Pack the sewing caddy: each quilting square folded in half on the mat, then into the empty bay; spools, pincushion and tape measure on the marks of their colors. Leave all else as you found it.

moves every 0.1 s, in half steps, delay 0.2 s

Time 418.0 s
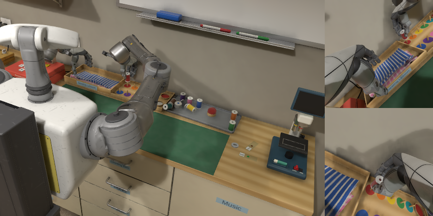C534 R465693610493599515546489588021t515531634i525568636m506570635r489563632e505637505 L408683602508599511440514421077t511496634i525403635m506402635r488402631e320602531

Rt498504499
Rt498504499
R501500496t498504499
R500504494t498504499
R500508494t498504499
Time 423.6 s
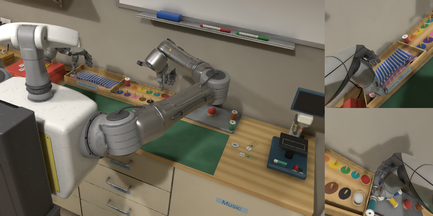C534 R520683570507599513548486587037t514524635i525578636m506578635r489579632e557627471 L408683602508599511440514421077t511496634i525403635m506402635r488402631e320602531

R585502453
R585504455498502501500
R586506457498504501500
R583506460
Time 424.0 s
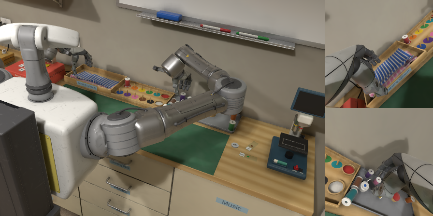C534 R540684560507599512550486586037t514524635i525578636m506578635r489579632e566626457 L408683602508599511440514421077t511496634i525403635m506402635r488402631e320602531

R573506464500502500500
R557504473500502500500
R540504479500502500500
R520502489
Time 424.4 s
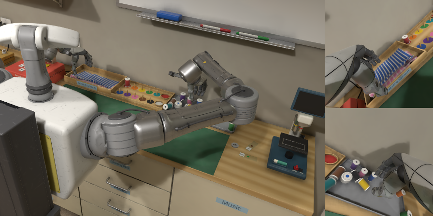C534 R554685553507599512551486585037t514524635i525578636m506578635r489579632e571626446 L408683602508599511440514421077t511496634i525403635m506402635r488402631e320602531

R507498496
hold
hold
hold
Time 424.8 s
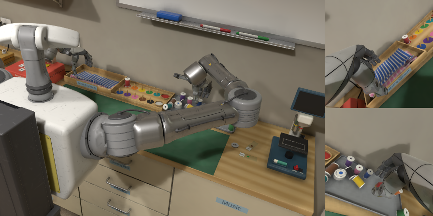C534 R557686552507599512552486585037t514524635i525578636m506578635r489579632e572626444 L408683602508599511440514421077t511496634i525403635m506402635r488402631e320602531

hold
R498498499
hold
R498500499
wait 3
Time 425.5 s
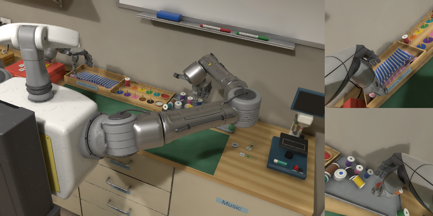C534 R556686553507599512552486585037t514524635i525578636m506578635r489579632e572626444 L408683602508599511440514421077t511496634i525403635m506402635r488402631e320602531

R514498496500502500500t500498500i500502500m500502500r500502500
R530498494500504500500
R547498492500506500500
R562498490500506500500
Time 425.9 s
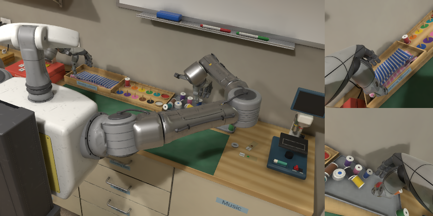C534 R560686552508599511553486583041t514523635i525579636m507580635r489580632e572626443 L408683602508599511440514421077t511496634i525403635m506402635r488402631e320602531

R572498490500508500500
R578500490502508499500
R580500490502508499500
R579500488500506500500
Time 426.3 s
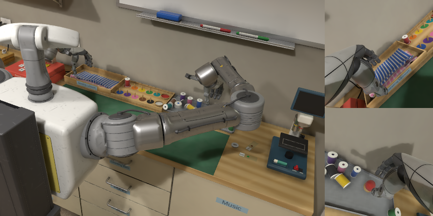C534 R574686551508599511557486581041t514522635i525580636m507580635r489581632e573626439 L408683602508599511440514421077t511496634i525403635m506402635r488402631e320602531

R581500485500504500500
R578504484
R570520484502502499500
R560540484
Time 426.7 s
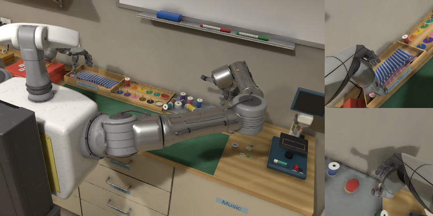C534 R591687548508599510560487579041t514522635i525580636m507580635r489581632e574627436 L408683602508599511440514421077t511496634i525403635m506402635r488402631e320602531

R539554490
R515560496
R501550498
R499536496
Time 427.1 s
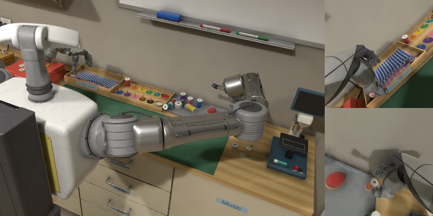C534 R601699546508599511560487579041t514522635i525580636m507580635r489581632e575633435 L409683602508599511440514421077t511496634i525403635m506402635r488402631e320602531

R497516497
R498504499
hold
hold
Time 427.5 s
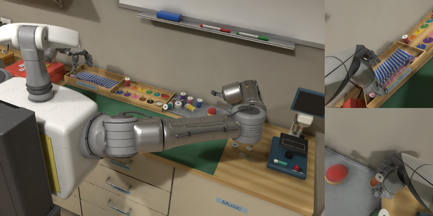C534 R601703546508599511560486579041t514522635i525580636m507580635r489581632e575635435 L408683602508599511440514421077t511496634i525403635m506402635r488402631e320602531

Rt501504500i500496500m500498500r500497500
Rt501507500i500493500m500494500r500494500
Rt502510500i500490500m500491500r500491500
Rt501506500m500490500r500490500
Rt501505500i499493500m500495500r500494500
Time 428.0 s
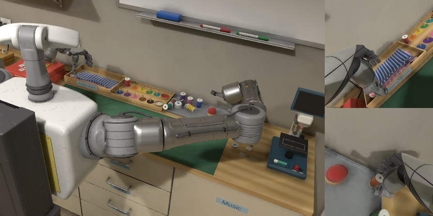C534 R601703546508599511560486579029t515529635i525573636m507574636r489575632e575635436 L408683602508599511440514421077t511496634i525403635m506402635r488402631e320602531

Rt500500499i499497499r500495499
Rt500506498i499495498m500500499r500495500
Rt501512497i499493498m500498499
Rt501512497i500494498r500497500
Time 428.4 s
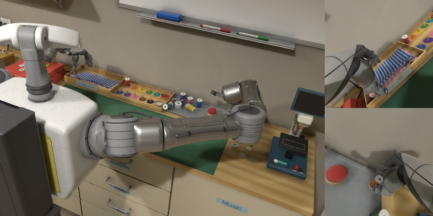C534 R600703546508599511560486579023t515530634i525569636m506569635r489567631e575635436 L408683602508599511440514421077t511496634i525403635m506402635r488402631e320602531

Rt500508498i500495499m500499500
Rt500508498i499493498m500498499
Rt500508498
Rt500509498i499492498m500497499r500499500
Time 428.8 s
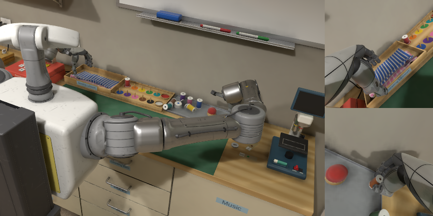C534 R600703546508599511560486579021t516532634i525569636m506570635r489564631e575635436 L408683602508599511440514421077t511496634i525403635m506402635r488402631e320602531

R499496498t500509498
R499482498t500510497i499493498
R498464499t500510497
R490442501t500510497
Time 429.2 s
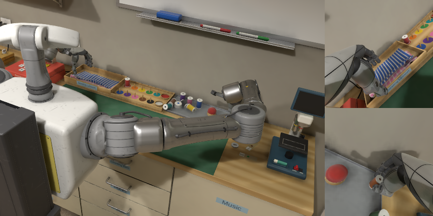C534 R601702546508599511560486579021t515532634i525568636m507569635r489563631e575635435 L409683602508599511440514421077t511496634i525403635m506402635r488402631e320602531

R477430506t500510498
R453440518t500510498
R428460527t500510498
R413478531500498500500t500510497i499493498
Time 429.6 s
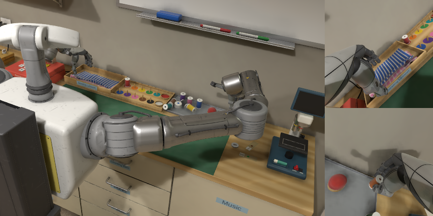C534 R596689548508599511560486578021t516532634i525569636m507569635r489563631e575629436 L408683602508599511440514421077t511496634i525403635m506402635r488402631e320602531

R409488532500496500500t500512497i499492498m500497499
R407494530500496500500t500513496i499491498
R406494528500496500500t500514496m500496498
R406494528498494501500t500514496i499490497r500499500
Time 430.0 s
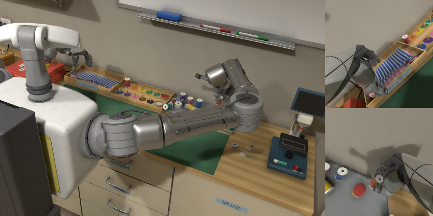C534 R577686555508599512559486580020t516532634i525569636m507569635r489563631e572628443 L408683602508599511440514421077t511496634i525403635m506402635r488402631e320602531

R409494530498494501500t500514496
R409498530500494500500t500514496i498490497
R409498532500494500500t500514496m500496499
R409498532500494500500t500514496
